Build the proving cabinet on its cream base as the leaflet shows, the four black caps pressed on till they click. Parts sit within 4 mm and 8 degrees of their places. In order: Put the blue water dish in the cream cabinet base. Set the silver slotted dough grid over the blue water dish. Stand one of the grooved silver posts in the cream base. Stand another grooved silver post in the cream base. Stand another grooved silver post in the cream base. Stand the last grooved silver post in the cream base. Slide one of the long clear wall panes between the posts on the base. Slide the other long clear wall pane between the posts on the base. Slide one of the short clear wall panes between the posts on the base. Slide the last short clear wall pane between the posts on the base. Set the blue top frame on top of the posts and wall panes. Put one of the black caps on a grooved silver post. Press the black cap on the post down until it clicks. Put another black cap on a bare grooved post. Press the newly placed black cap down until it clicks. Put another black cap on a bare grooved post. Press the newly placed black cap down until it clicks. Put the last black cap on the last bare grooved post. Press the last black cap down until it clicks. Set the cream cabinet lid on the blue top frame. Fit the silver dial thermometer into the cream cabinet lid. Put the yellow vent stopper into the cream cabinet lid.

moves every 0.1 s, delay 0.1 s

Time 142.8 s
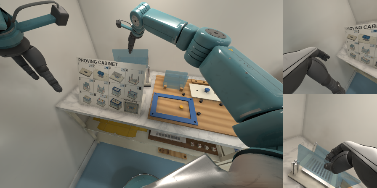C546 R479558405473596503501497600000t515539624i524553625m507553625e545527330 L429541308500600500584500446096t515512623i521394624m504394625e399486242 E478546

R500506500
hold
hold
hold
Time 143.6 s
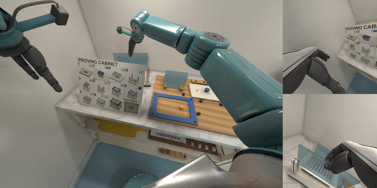C546 R479565405473596503500497600000t515539624i524553625m507553625e546530331 L429541308500600500584500446096t515512623i521394624m504394625e399486242 E478546

R501537500
R501533500e503513501
R500526500
R500520500
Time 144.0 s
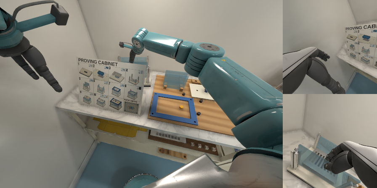C546 R479580405473596503501497600000t515539624i524553625m507553625e548537331 L429541308500600500584500446096t515512623i521394624m504394625e399486242 E478546

R500515500
R500511500
R500508500
R500507499
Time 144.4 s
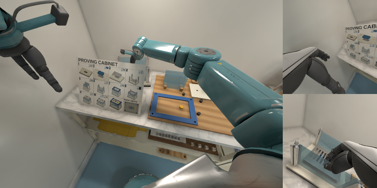C546 R479587405473596503501497600000t515539624i524553625m507553625e548540331 L429541308500600500584500446096t515512623i521394624m504394625e399486242 E478546

R500505500
hold
hold
hold
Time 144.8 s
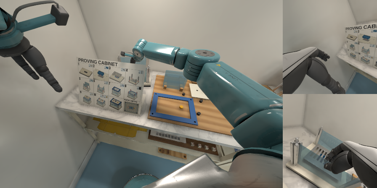C546 R479589406473596503501497600000t515539624i524553625m507553625e548542331 L429541308500600500584500446096t515512623i521394624m504394625e399486242 E478546

Rt500507498i499497499m499496499
Rt501500500i500499500m500499500
Rt500499500i500501500m500501500
Rt500499500i500502500m500502500
Rt500499500i500503500m500503500
Rt500498500i500503500
Rt500494500i500506500m500507500
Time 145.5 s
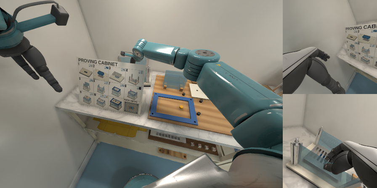C546 R479589406473596503501497600004t515536624i524556625m507556626e548541331 L429541308500600500584500446096t515512623i521394624m504394625e399486242 E478546

Rt500495500
Rt500497500i500504500
hold
hold
